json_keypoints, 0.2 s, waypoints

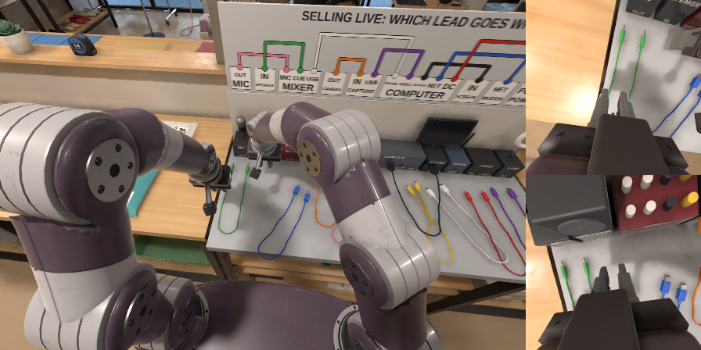R 526 55 64, 33 -1 -94, 1 -100 1, 20. L 392 175 97, 35 1 -94, 3 -100 1, 20. Base. Camera 17 9 650, 61 7 -79, 11 -99 0
{"right": {"points": [485.8, 56.1, 176.9, 525.5, 75.3, 63.5, 526.0, 35.6, 63.9]}, "left": {"points": [349.5, 174.5, 209.0, 392.4, 155.3, 96.8, 391.1, 195.0, 96.5]}, "base": [0.0, 0.0, 0.000]}

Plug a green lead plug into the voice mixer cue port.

{"right": {"points": [489.1, 103.9, 176.4, 529.6, 126.1, 63.9, 530.9, 86.4, 63.6]}, "left": {"points": [341.3, 206.5, 214.2, 384.3, 189.6, 101.6, 381.6, 229.2, 101.7]}, "base": [0.0, 0.5, 0.000]}
